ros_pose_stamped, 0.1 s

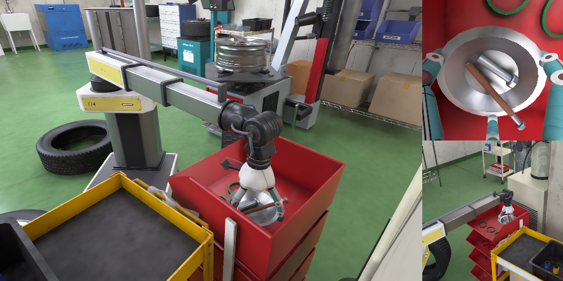R 664 625 76, 1 0 -100, -56 83 -1, 132, tips 0 -75 147, 60 35 148, -67 39 148. Camera 1158 522 581, -86 -3 -51, -3 100 0
pose: {position: {x: 0.6639, y: 0.6248, z: 0.0757}, orientation: {x: -0.290, y: 0.957, z: -0.002, w: 0.002}}
gripper: {position: 0.1321}
thumb: {thumb_x: 0.0000, thumb_y: -0.0752, thumb_z: 0.1473}
index: {index_x: 0.0603, index_y: 0.0353, index_z: 0.1476}
middle: {middle_x: -0.0666, middle_y: 0.0387, middle_z: 0.1475}

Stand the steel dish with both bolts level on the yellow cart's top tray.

pose: {position: {x: 0.6639, y: 0.6253, z: 0.1037}, orientation: {x: -0.290, y: 0.957, z: -0.001, w: 0.002}}
gripper: {position: 0.1173}
thumb: {thumb_x: 0.0000, thumb_y: -0.0515, thumb_z: 0.1510}
index: {index_x: 0.0364, index_y: 0.0175, index_z: 0.1496}
middle: {middle_x: -0.0402, middle_y: 0.0204, middle_z: 0.1525}
